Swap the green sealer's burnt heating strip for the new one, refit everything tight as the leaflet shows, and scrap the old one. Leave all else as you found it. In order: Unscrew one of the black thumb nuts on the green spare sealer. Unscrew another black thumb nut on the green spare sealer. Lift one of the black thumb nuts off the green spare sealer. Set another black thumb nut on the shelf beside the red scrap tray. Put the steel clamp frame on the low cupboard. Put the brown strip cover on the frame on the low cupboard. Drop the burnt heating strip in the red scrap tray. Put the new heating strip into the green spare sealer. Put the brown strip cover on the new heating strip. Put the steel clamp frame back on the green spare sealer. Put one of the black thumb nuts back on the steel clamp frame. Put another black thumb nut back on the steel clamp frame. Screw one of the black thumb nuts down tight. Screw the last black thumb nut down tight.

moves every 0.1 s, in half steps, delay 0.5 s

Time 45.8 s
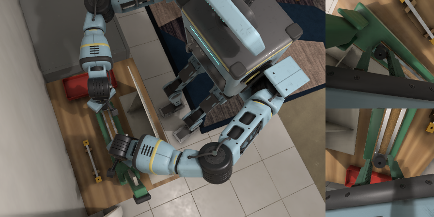C571 R470791344500600500437500423036e469729421 L492791291500600500422500562036e560706275

R500500500501612498500 L500500500501612498500
R498500499502612501500 L500500500501612498500
R500500500502612501500 L498500499501612498500
R501500498500612500500 L500502500501612498500e501504498
R500500500501612498500 L500500500501612498500
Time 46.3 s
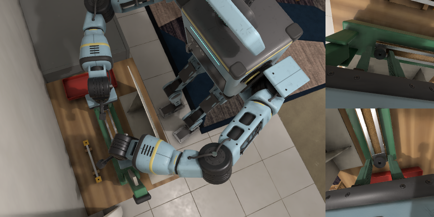C571 R470791344500600500403500477036e469729421 L492791291501600500475500597036e560707274

R500500500501612498500 L499500502501612498500
R500500500502612501500 L500500500502612497500
R500500500502612501500 L500500500502612497500
R500500500500612500500 L500500500501612498500
R500502500501612498500 L500502500501612498500e500502500
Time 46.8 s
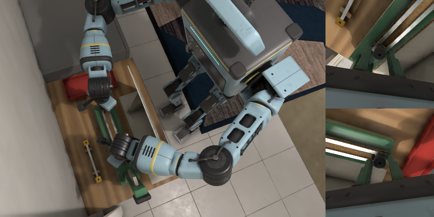C571 R470791344500600500431500572036e469732421 L492791291500600500571500570036e561709273

R500500500501612498500 L500500500501612498500
R500498500500604500500 L499498502501604498500
R500500500500564500500 L500500500501564498500
R500500500500522500500 L500500500500522500500
hold
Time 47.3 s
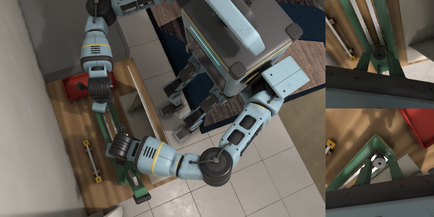C571 R470791344500600500528500596036e470736421 L492791291500600500596500473036e562712272

R501500498500500500464 L500500500500500500464
hold
R500500500
hold
R500500500500492500500 L500500500500492500500
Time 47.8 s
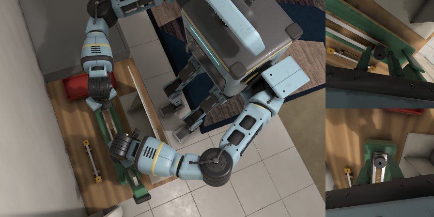C571 R470791344500600500578500563036e471738421 L492791291500600500564500423036e562713272

R500500500500454500500 L500500500500454500500
R500500500500412500500 L500500500499412502500
R500500500500392500500 L500500500499392502500e498490503
R500500500499388502500 L500500500499388502500
R500500500499388502500 L500500500499388502500
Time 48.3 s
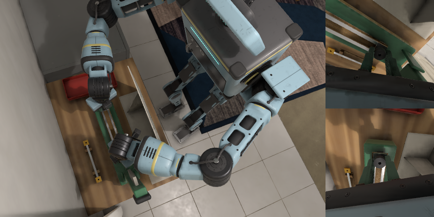C571 R470791344500600500577500563025e471738421 L492791291500600500565500424025e562713272

R500500500499388502500 L500500500498388503500
R500500500497388500500 L500500500496388502500e495488504
R500500500497388500500 L501500498499388502500
R500500500497388500500 L501498498499388502500
R500498500498388499500 L501498498498388503500
